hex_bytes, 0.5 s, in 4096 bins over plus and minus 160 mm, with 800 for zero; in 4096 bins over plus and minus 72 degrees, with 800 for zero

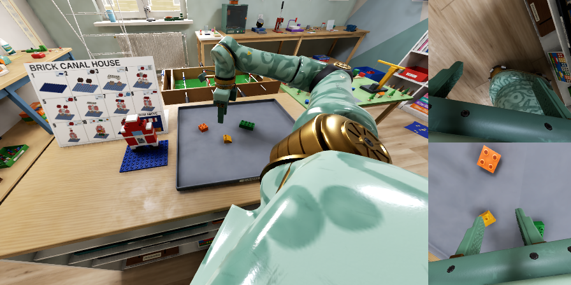R 33 331 466, -1 100 -1, 26 1 96, 50. L -350 561 -144, 0 100 0, 53 0 85, 110. Base. Head -58 46. Camera 1227, 0 72 69, 100 0 0

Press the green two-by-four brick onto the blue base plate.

392AF4A228048068EB8C9800800800800800800000800800800800800
